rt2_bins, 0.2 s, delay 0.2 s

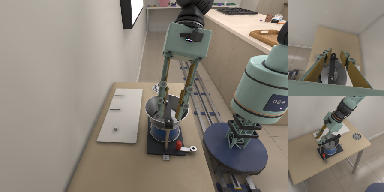R 474 -660 221, 55 -19 -81, -6 -98 19, 42. Camera 810 -715 527, -80 -6 -60, -6 100 -2

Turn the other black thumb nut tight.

0 129 128 129 100 142 179 195
